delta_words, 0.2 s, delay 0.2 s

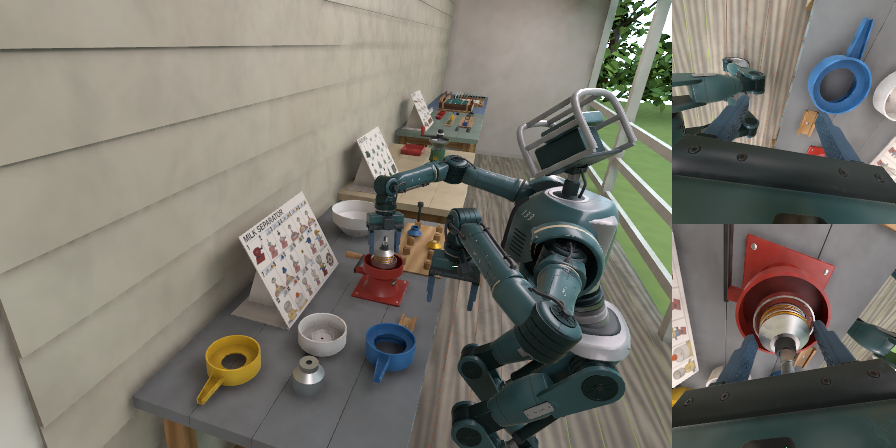R 181 627 1246, 4 99 -16, 98 -1 18, 72. L 299 576 886, 0 100 1, -95 -1 33, 85. Base. Camera 1497, 2 40 92, 100 -4 0

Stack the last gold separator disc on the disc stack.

R up 22 L right 0 B500500500
